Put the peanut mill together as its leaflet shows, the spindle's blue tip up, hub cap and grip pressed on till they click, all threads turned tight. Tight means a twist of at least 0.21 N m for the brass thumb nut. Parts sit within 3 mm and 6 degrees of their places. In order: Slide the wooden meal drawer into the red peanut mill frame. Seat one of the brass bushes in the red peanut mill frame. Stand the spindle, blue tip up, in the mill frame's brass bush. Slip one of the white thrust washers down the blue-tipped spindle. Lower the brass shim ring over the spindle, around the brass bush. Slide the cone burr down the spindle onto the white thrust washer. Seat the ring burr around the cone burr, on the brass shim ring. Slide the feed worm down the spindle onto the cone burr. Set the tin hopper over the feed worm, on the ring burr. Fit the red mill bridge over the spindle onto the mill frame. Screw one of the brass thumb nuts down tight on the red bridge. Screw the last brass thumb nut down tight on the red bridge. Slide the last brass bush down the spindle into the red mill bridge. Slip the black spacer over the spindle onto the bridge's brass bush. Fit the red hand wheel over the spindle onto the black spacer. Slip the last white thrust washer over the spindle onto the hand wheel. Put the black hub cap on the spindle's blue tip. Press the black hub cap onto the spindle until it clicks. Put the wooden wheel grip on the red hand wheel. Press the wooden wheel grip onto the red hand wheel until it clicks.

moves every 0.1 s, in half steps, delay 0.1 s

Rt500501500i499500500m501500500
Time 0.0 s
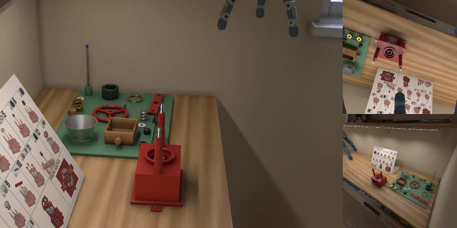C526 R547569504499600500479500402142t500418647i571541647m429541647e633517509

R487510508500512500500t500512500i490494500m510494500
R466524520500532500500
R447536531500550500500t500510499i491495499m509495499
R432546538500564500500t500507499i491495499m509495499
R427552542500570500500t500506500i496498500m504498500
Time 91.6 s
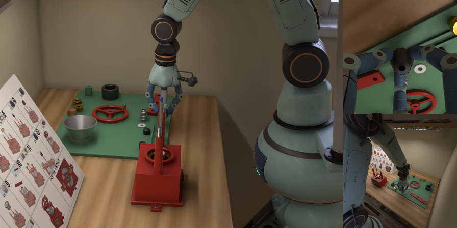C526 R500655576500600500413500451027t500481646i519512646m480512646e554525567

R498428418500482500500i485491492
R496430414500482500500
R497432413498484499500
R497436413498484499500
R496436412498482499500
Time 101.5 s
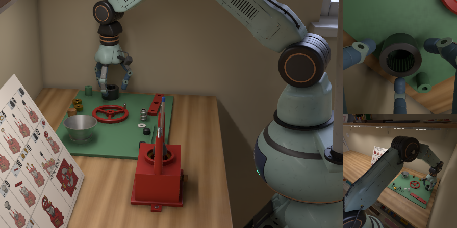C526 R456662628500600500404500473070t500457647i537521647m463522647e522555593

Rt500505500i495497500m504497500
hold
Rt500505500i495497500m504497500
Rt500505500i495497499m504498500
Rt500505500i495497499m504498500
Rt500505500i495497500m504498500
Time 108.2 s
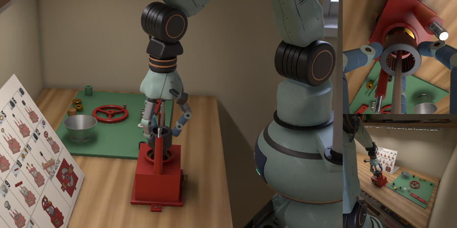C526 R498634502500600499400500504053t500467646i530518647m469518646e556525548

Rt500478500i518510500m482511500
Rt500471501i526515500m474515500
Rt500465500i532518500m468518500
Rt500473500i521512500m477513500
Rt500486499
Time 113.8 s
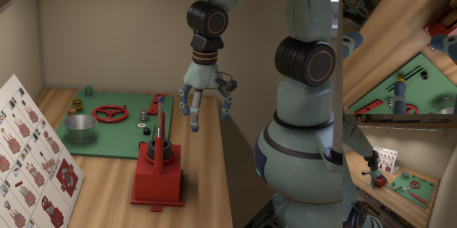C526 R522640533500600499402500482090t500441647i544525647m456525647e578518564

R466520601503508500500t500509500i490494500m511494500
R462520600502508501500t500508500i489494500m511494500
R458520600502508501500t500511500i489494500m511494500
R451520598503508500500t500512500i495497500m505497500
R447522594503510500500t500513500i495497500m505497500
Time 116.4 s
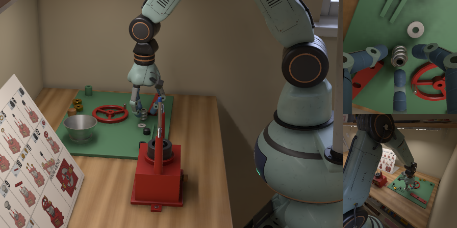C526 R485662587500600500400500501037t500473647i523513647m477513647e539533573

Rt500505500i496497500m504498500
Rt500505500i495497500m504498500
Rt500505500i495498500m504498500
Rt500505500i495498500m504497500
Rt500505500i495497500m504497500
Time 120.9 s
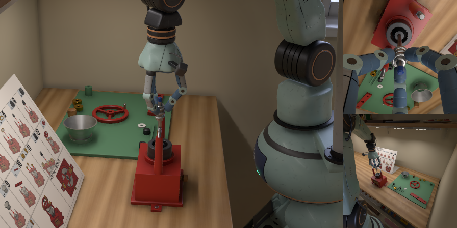C526 R497622502501600498400501504017t500484646i514508646m485509646e559524550

R500554500500500500500
R500546500
R502530501
R502512501t500511495i487493493m512493494
hold
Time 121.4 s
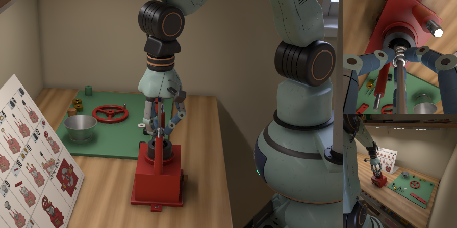C526 R497634502501600498400502504017t500484646i514508646m485509646e556525547

hold
Rt500505498i494496497m506497498
Rt500499500i500499500m501500500
Rt500498500i502501500m499501500
Rt500496500i504502500m497502500
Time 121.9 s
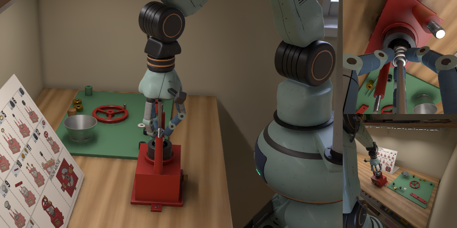C526 R497634502501600498400501504020t500482647i515509647m484509647e556525548

Rt500490500i509505500m491505500
Rt500478500i520511500m480512500
Rt500470500i527516500m473516500
Rt500468500i529517500m471517500
Rm481511500
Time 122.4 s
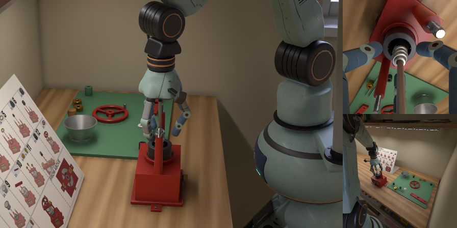C526 R497634502501600498400501504062t500460647i533519647m466520647e556525548

hold
hold
hold
R500494500
R500484500
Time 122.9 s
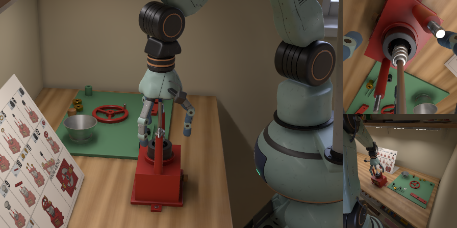C526 R497633502501600498400501504105t500439647i553530647m448530647e556525548

R500458500
R497424500
R497402505
R495396511
R489398519
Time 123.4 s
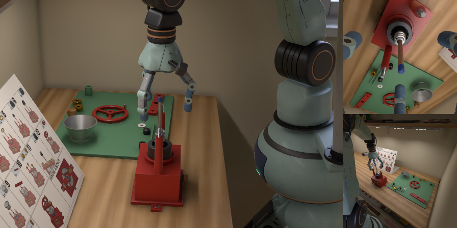C526 R497616503501600498400501504106t500439647i553530647m448530647e561523551

R483398527
R472414544
R460438565503500500500
R452472579
R448508586
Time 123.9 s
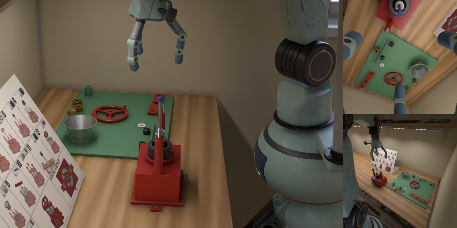C526 R488593518501600499400501504106t500439647i553530647m448530647e565521557

R447536583
R449554577
R450564572
R450570565
R451574561
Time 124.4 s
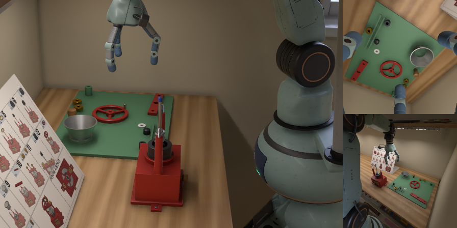C526 R474607539502600499400502504106t500439647i553530647m448530647e555524558

R450578558
R450580555
R450582551502500504500
R448582544
R447584538
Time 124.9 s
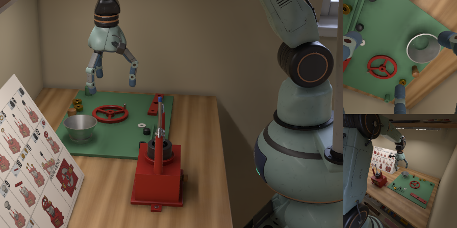C526 R462627552501600500400501504106t500439647i553530647m448530647e543531560

R441584529
R435578516
R441560500
R454534485
R471514482
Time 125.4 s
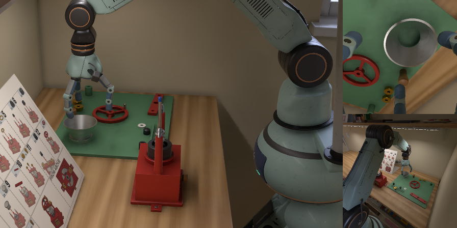C526 R445647556501600500400501504106t500439647i553530647m448530647e523547560

hold
hold
hold
hold
R497518500
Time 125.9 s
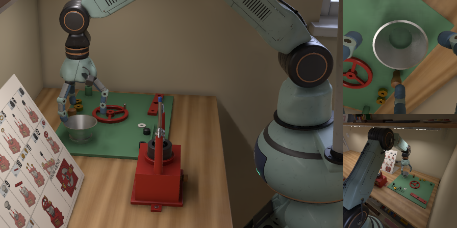C526 R443648555500600500400500504106t500439647i553530647m448530647e522548560

R498538503
R499550502
R500550500
R500538500
R500526500
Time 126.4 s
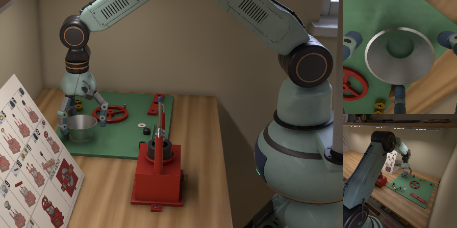C526 R443659555500600500400500504106t500439647i553530647m448530647e518553560

R500514500
hold
hold
Rt500508500i496498500m503498500
hold
Rt500506500m503498500
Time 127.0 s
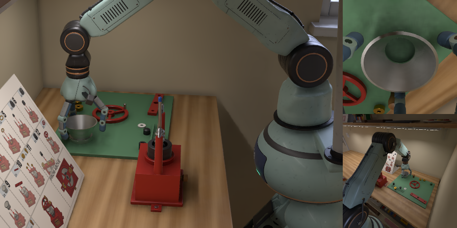C526 R443661555500600500400500504098t500445647i550529647m449529647e517554560

Rt500501500i496498500m504498500
Ri496498500
Ri496498500m504498500
Rt500501500i496498500m504498500
Rt500502500i496498500m504498500
Rt500503500i496497500m504498500
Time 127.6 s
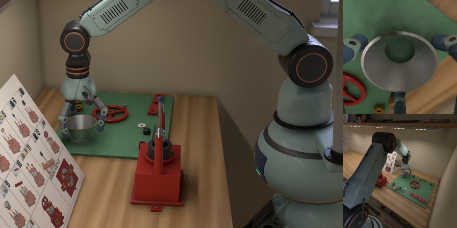C526 R443661555500600500400500504090t500446647i545526647m454527647e517553560

Rt500503500i496497500m504497500
Rt500504500i496497500m504497500
Rt500505500i496498500m504497500
Rt500505500i496498500m504498500
Rt500505500i495498500m504498500
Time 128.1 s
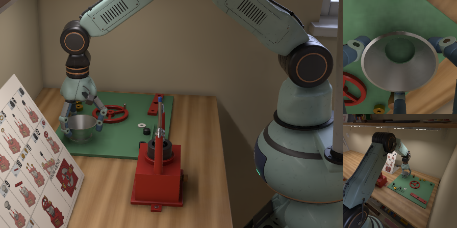C526 R443661555500600500400500504078t500451647i540523647m460523647e517554560

Rt500501499i497498499m503499499
Rt500504499i493496499m507496499
Rt500508499i489493498m511493498
hold
R501494498
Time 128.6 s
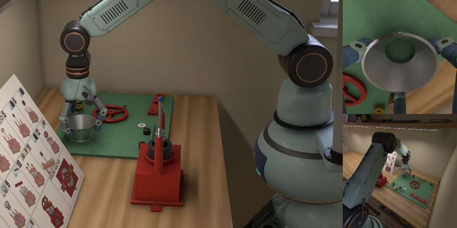C526 R443661555500600500400500504072t500455646i538522647m462522647e517554560

R508472491t500506499
R520446482
R534426468m511494498
R545418456
R553420449
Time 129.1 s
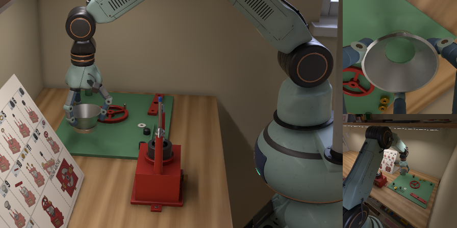C526 R450646549500600500400500504072t500456646i538522647m462522647e527543558

R557422447
R557426447
R556426444
R556428444
R559430443
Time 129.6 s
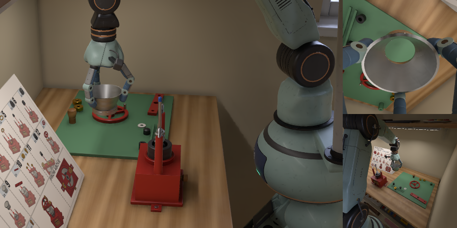C526 R465625534499600500400499504072t500456646i538522647m462522647e544530554

R560432442t500505500i489495498m511495498
R560432442
R561434440
R562434439
R562438439
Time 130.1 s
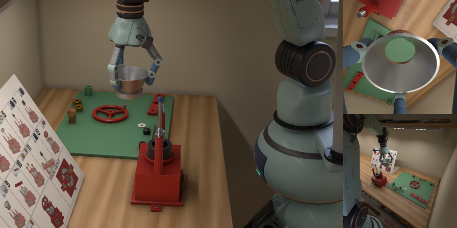C526 R482607517500600500400500504072t500456646i538522647m462522647e559523554

R563446437
R563468437
R558498441
R538546463
R511588488
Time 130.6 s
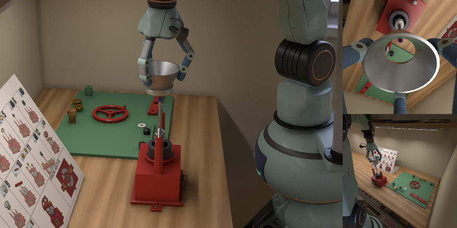C526 R498604502500600500400500504072t500456646i538522647m462522647e565521553

R500604500
R499598502500500500500
R500574500
R502552501
R500524500
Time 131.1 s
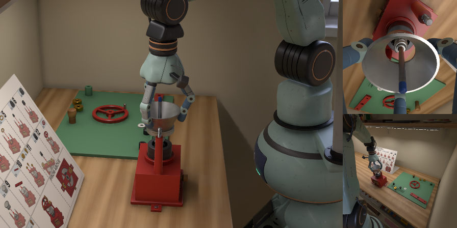C526 R498626502500600500400500504072t500456646i538522647m462522647e559524550

R500506500
hold
hold
R500508500
R500516500
R500518500499500502500
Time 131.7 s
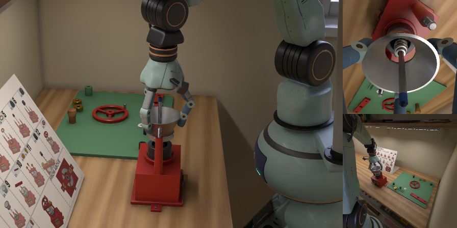C526 R498629502500600500400500504072t500456646i538522647m462522647e558524548

R500518500
R502518501499500502500
R502516501i488496498m512496498
R500510500
hold
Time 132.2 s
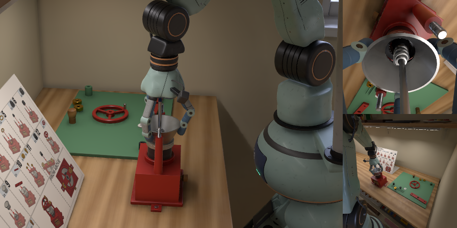C526 R498634502499600499400499504072t500456646i537523647m462523647e557525548

hold
hold
Rt500502501i491496499m509496499
Rt500493503i502502502m498502502
Rt500477503i517510503m483510503
Rt500469500i526514501m475514501
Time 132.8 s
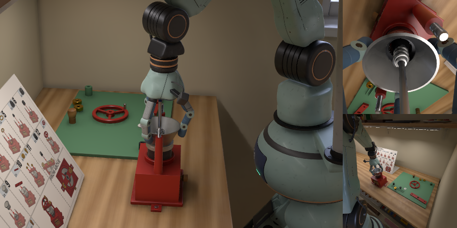C526 R498634502499600499400499504078t500451649i539524648m460524648e557525548

Rt500472497i527515498m473514498
Ri519510496m481510496
Rm490505497
Ri504502499
hold
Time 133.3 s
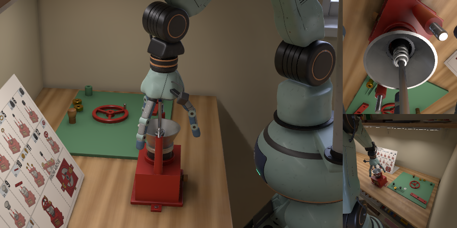C526 R498634502499600499400499504142t500419647i570541646m430541646e557525548

Rt500499500
hold
R500486503
R500458507
R498448530
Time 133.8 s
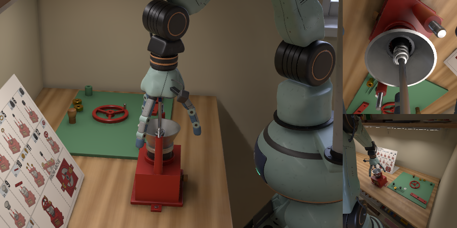C526 R498630503499600499400499504142t500418647i571541647m429541646e559524549

R498462567500502500500
R496480593500504500500
R494494603
R494506603501502498500
R494512603503504500500
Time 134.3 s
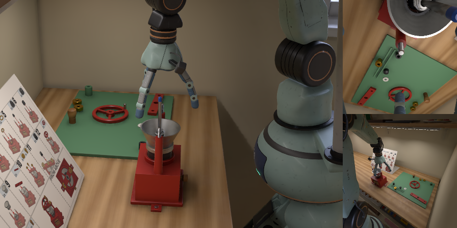C526 R497625526499600499400499506142t500418647i571541647m429541646e567520559

R494516603503504500500
R496516604
R494520603500502500500
R495522601501504498500
R494524600503504500500
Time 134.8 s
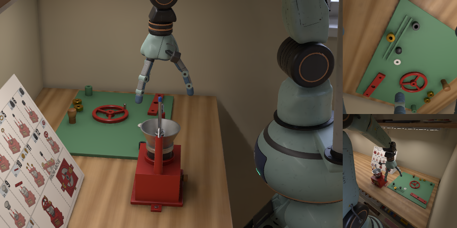C526 R495629552499600498400499509142t500418647i571541647m429541646e568520562

R494524600
R494526603503502500500
R495528601503504500500
R495530599
R492532599502502501500
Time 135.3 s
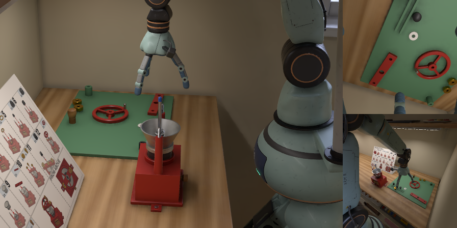C526 R494637582500600499401500512142t500418647i571541647m429541646e561522567

R493534598500502500500
R495536599501504498500
R494538593503504500500
R494540586
R496540573502502501500
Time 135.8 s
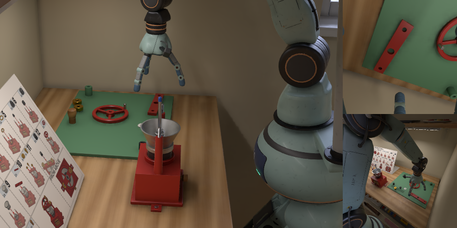C526 R492646606500600499401500514142t500418647i571541647m429541646e553526575

R498536548
R497524525
R499510509
hold
R501500498
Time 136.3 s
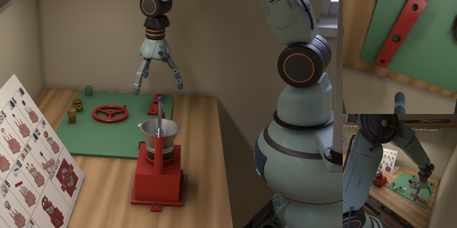C526 R492652615500600500401500515142t500418647i571541647m429541646e546531582

hold
R500502500t500512500i490494500m511494500
R500508500
R500512500t500511500i491495500m510494500
R500512500t500507500i492495500m510494500
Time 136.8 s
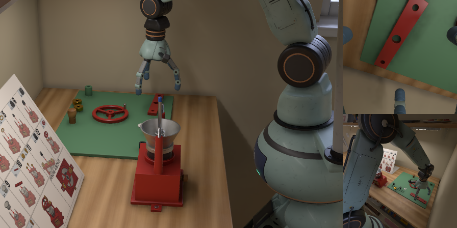C526 R492653615500600500401500515123t500430647i561535647m440534647e546531582

R500512500t500506500i491495500m510494500
R501512498t500505500i491495500m510494500
R500512497t500506500i492495500m510494500
R498512499t500507500i491495500m510494500
R499512502t500508499i491495499m510494499
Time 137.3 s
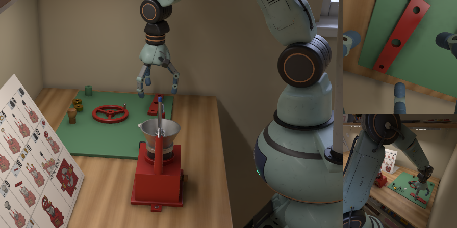C526 R492657615500600500401500515095t500440647i548528647m455526647e544532583

R500512500t500508500i491495500m510494495
R500512500t500509500i490494496m510494491
R500512500t500509500i490494492m506497494
R500512500t500509499i492495491m504498494
R500514500t500512493m503499496
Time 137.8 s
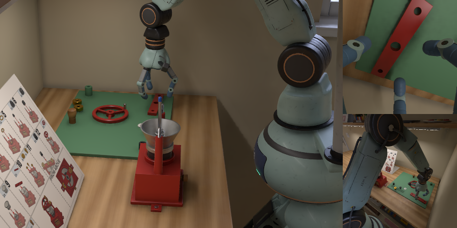C526 R492660615500600500401500515066t500452647i534520641m468518639e542533584

R500522500t500512489i497498495
R501534498t500509495i495497497m505497497
R501540498t500512500i483490491m516491492
R500540500t500498502i500500499m499500500
R500530500t500500496i502501500m497501501
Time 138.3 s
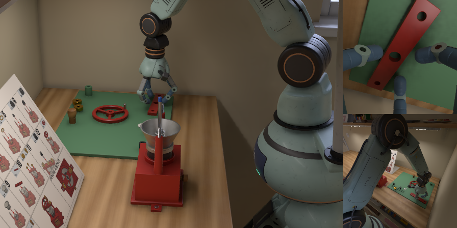C526 R492668615500600500401500515037t500470640i522512632m479512632e538537586

Rt500496495i509505503m491505503
Rt500498496i510506506m494504503
R500508500501502498500i511507507m497502501
Ri506504503
Ri502501501
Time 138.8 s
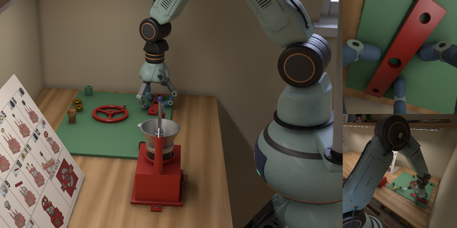C526 R492671615500600500401500516052t500465635i529516635m471517635e536539587

Rt500501501i501501501
Rt500507498i496498498m504498498
Rt500506498
Ri496498498
Rt500501499i497498499m505497499
Rt500496501i495497500
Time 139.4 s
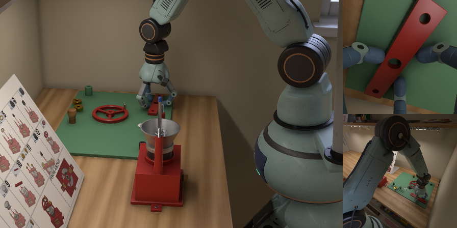C526 R492671615500600500401500516043t500471633i526515633m475515633e536539587

Rm504497500
Ri495497500m504497500
Ri495497499m504497500
Ri495497500m505497500
Ri495497500m505497500
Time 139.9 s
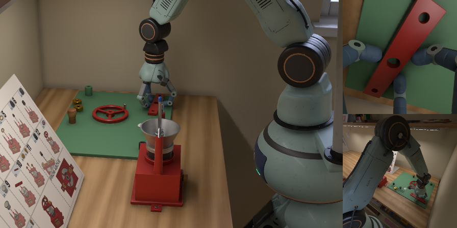C526 R492671615500600500401500516036t500467634i519511633m481511633e536539587

Ri496497500m505497500
Ri495497500m505497500
Ri495497500m500500499
Ri495497499
Ri495497499
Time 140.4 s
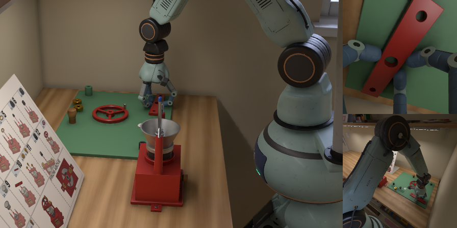C526 R492671615500600500401500516028t500466634i514508633m486508633e536539587

Ri495497499
Ri495496499
Ri495496499
Ri495496499
Ri495496499
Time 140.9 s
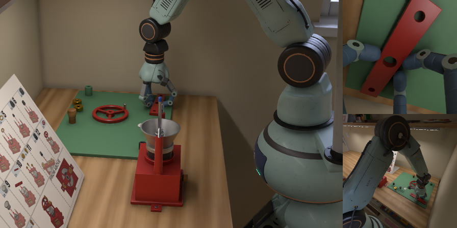C526 R492671615500600500401500516026t500465635i509506634m484509632e536539587

Rt500506498i495496495m504497498
Rt500510496i492493491m509495495
Rt500513494i489491488m512493492
Rt500512495
Rt500512494i491490491m506495496
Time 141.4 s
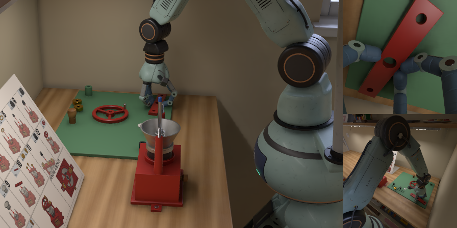C526 R492671615500600500401500516019t500467634i504507632m490507629e536539587

Rm507495495
hold
hold
R501480491
R500460478500498500500
